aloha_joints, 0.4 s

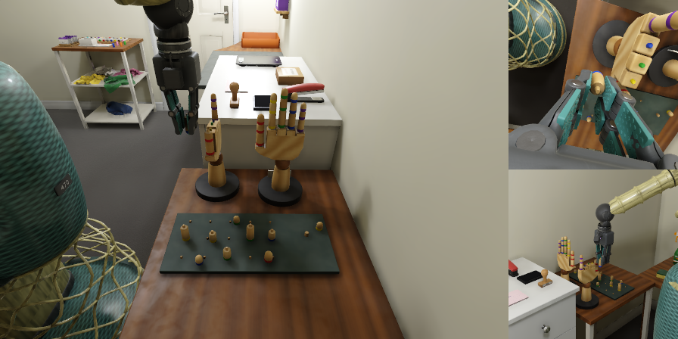R joints 163 12 43 116 -24 -61 144, 529 24 239, 1 0 -100, 100 -4 1, 16. Torso joints 420. Base. Camera 674 -525 506, 2 81 -58, 100 -1 2
[2.847, 0.217, 0.744, 2.028, -0.416, -1.067, 2.512, 0.14, 0.420, 0.000, 0.000, 0.000]

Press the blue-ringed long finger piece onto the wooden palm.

[2.792, 0.154, 0.771, 1.887, -0.392, -1.124, 2.497, 0.00, 0.420, 0.000, 0.000, 0.000]
